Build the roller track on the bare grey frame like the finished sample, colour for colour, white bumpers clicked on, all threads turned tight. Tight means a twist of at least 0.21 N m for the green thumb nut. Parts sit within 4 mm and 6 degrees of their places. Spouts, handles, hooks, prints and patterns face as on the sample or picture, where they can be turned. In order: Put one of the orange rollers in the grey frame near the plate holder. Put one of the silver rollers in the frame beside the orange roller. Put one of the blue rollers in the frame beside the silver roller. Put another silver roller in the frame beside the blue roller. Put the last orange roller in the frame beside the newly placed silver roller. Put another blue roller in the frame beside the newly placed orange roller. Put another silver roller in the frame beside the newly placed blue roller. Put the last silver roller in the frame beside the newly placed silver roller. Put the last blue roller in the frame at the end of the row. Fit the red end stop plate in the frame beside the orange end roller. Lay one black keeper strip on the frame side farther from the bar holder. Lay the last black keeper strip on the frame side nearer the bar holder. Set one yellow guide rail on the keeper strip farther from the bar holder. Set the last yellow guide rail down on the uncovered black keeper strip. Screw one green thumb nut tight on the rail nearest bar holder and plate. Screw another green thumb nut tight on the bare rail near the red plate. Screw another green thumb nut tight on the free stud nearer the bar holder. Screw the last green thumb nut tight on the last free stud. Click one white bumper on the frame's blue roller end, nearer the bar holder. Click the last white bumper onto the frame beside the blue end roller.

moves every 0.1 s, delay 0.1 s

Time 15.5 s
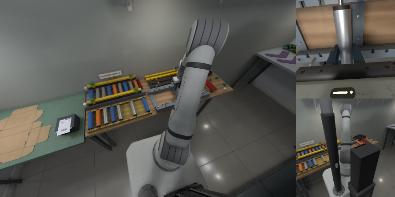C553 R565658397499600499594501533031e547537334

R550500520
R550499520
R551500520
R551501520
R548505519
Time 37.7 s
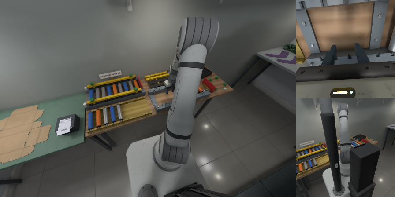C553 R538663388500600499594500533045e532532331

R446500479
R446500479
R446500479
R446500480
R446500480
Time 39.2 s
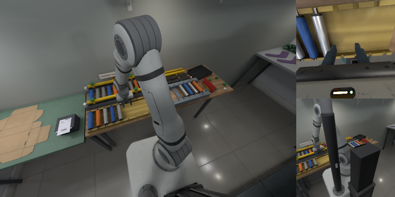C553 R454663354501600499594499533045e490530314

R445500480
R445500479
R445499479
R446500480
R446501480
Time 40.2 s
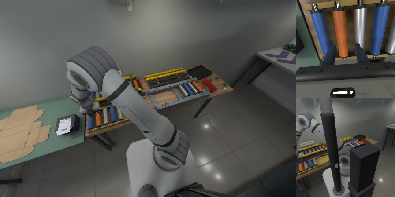C553 R404670335501600499594499533045e462545307

R498509499
R500503500
hold
hold
R501505501
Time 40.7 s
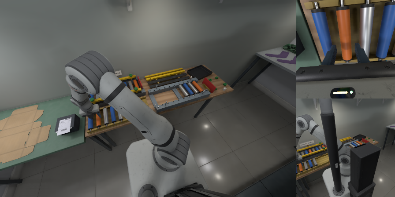C553 R403672334501600499594500533045e460547307

R500511501
R500518500
R500521500
R501520500
R500515500501500500479
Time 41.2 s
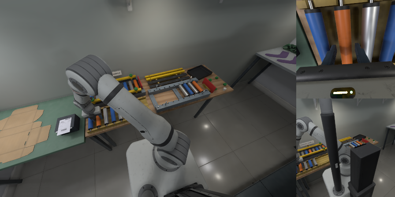C553 R404681335501600499594500533045e456551309

R500508500
R500503500
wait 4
R500500500500500500490
hold
hold
R500493500
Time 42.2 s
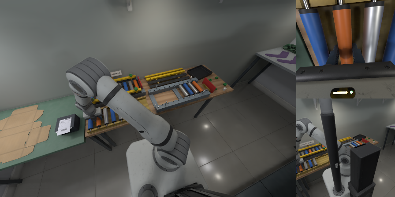C553 R403683335501600500594499533031e455553309

R500485500
R501470500
R503458500
R510451504
R521454508
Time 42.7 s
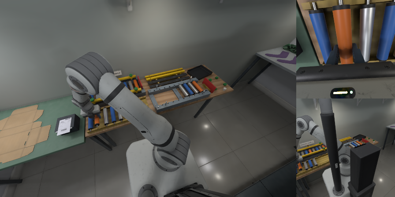C553 R404670335501600500594499533031e463543306

R536468514
R547484518
R552495520
R553498521
R553499520
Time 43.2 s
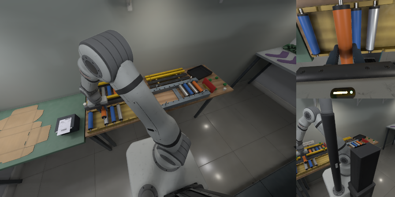C553 R426658343500600500594500533031e480532308

R554499520
R553499521
R553500521
R553500520
R553499520
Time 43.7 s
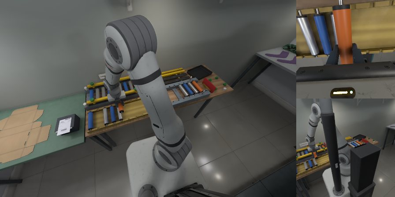C553 R454658354500600499594500533031e494527312

R553499521
R553500521
R554500521
R554499521
R553499521
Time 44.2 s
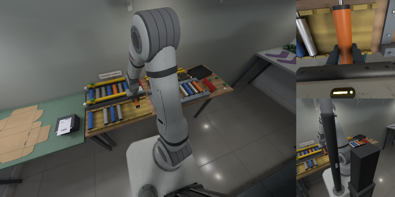C553 R481658365500600499594500533031e507525316

R553499521
R553500522
R554500522
R553500521
R553499521
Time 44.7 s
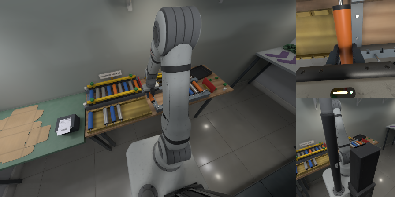C553 R509658376500600499594501533031e520526322

R553499522
R554500522
R554500522
R554499521
R553499521
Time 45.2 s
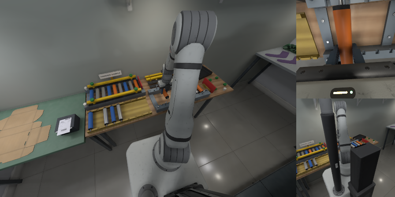C553 R537658387499600500594501533031e533530328

R553500522
R553501522
R552504521
R543515517
R532525512
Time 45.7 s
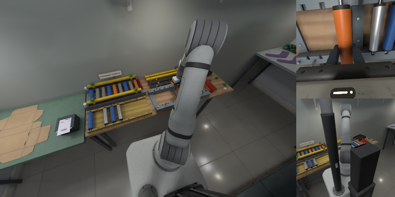C553 R561659397499600500594501533031e544536334

R517525507
R507518503
R501509500500500500500
hold
hold
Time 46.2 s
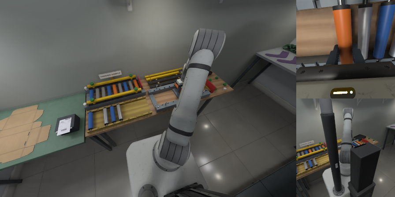C553 R570669401500600500594501533031e550543341

R499499500
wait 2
R500506500
R500513500
R500519500
R500519500501500500500
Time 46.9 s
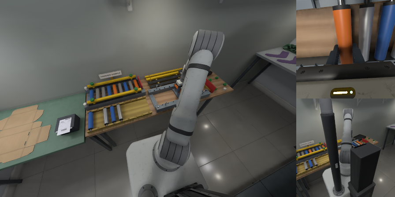C553 R570673401500600499594501533031e551546343

R500516500
R500511500500500500511
R500505500500500500500
hold
R500500499
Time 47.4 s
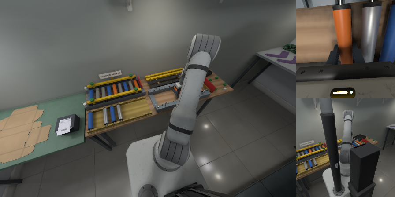C553 R570679401500600500594500533033e552549345

hold
hold
hold
hold
R500493500
R499485500
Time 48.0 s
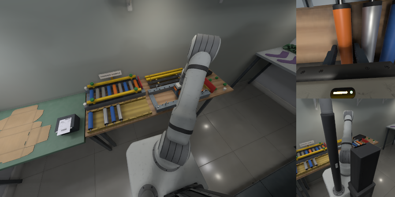C553 R570679401500600500594500533042e551548345

R497471499
R492462496500500500503
R477467490
R461479484
R450491481
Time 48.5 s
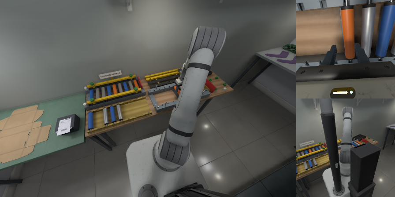C553 R566665399500600501594500533045e547540338

R447497480
R447500479
R447500480
R447500479
R447500479
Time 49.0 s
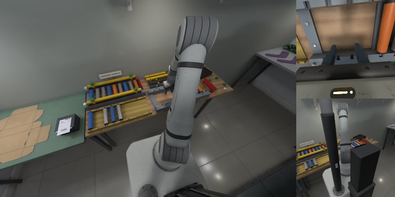C553 R536663387500600500594500533045e530531330

R448499479
R448500479
R447500479
R447500479
R447500480
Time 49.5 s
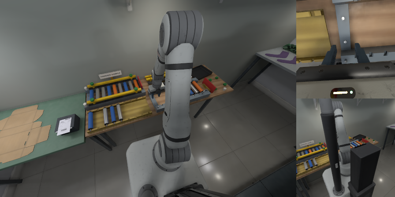C553 R509663376501600500594499533045e516528324

R447500480
R447500480
R447500479
R447500479
R447500480499500501500
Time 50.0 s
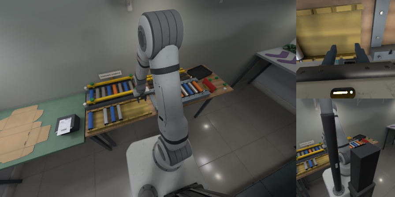C553 R481663364501600500594499533045e502527318

R447500480
R446499480
R446499479
R447500480
R447502480
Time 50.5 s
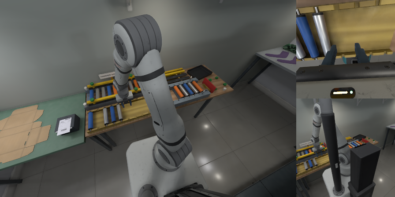C553 R454663353501600500594499533045e489530313

R448504480
R454512483
R463519486
R478521492
R491516497
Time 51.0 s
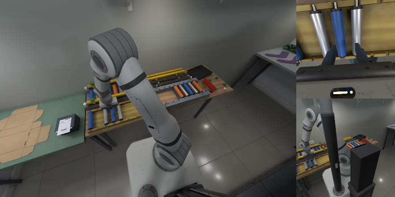C553 R431669344501600500594499533045e475537312

R498508500
R500503500
R500500500500500500500
hold
R500500500
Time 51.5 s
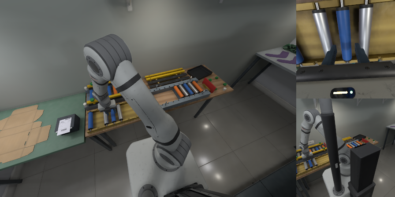C553 R430672344500600500594500533045e473538313

R500505500
R500511500
R500518500
R500522500
R501520499
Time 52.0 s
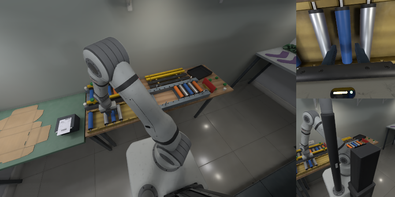C553 R430679344501600500594500533045e470542315

R500515500500500500479
R500508500
R500503500
hold
hold
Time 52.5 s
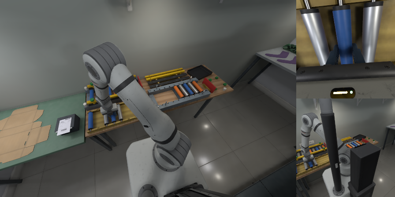C553 R430683344501600500594500533031e468545317

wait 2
R500494500500500500490
R500486500
R500472500
R502460500
R509452503
